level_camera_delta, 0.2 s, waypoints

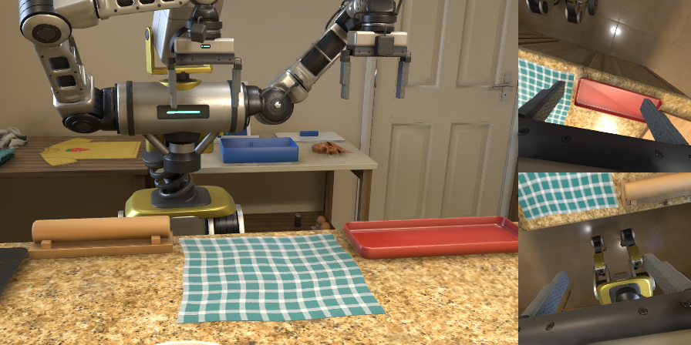R -104 158 1036, 0 100 0, -98 0 -21, 110. L 235 142 1082, 0 100 -1, 98 0 21, 110. Base. Camera 415, 0 28 96, 100 -2 0

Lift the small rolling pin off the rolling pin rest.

R500500500 L512504505497501503500 B500500500
